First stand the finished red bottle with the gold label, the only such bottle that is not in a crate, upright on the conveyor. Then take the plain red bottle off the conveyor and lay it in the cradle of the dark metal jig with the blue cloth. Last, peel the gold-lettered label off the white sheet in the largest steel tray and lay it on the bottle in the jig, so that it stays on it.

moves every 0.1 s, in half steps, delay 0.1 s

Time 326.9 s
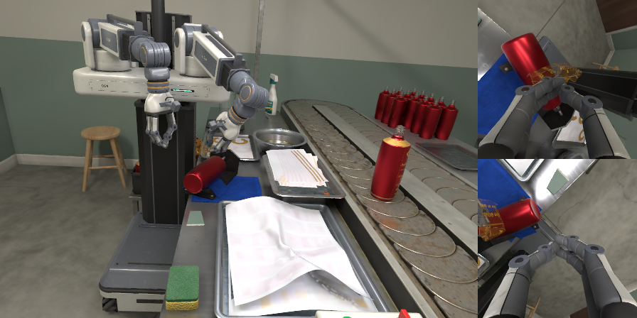C523 R446586465506600498438503422000t500495645i512504646m488504646e428522487 L478595489447579531446440559000t500502645i512503645m488495647e499540492

L499486502521472491500
L499488502519472490500
L500490504520472488500
L500492504520472488500
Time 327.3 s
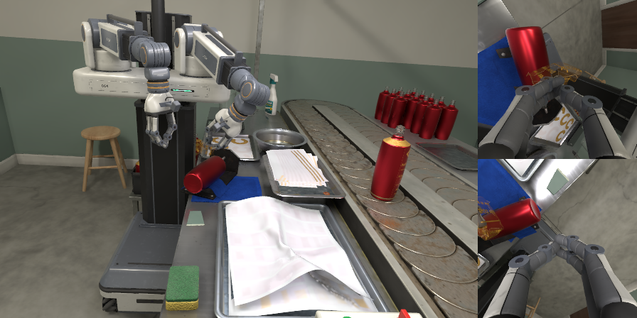C523 R446586465506600498438503422000t500495645i512504646m488504646e428522487 L478593489446578532431438537000t500501645i512502645m488496646e499539492

L498494504519472490500
L498494504519470490500
L498494504520470488500
L498494504520472488500
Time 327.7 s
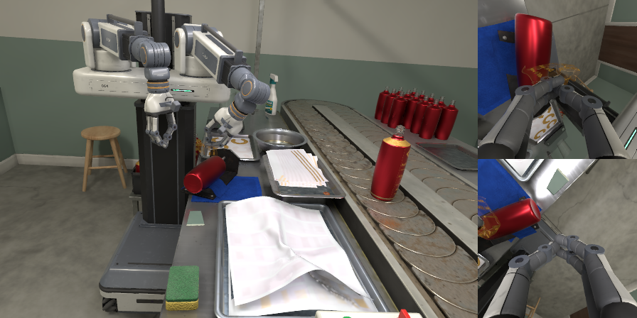C523 R446586465506600498438503422000t500495645i512504646m488504646e428522487 L478592490446578532421440512000t500501645i512502645m488496646e499538492

L498494504519472490500
L499494502519472490500
L501494503518472487500m500509496
L498494504517474489500
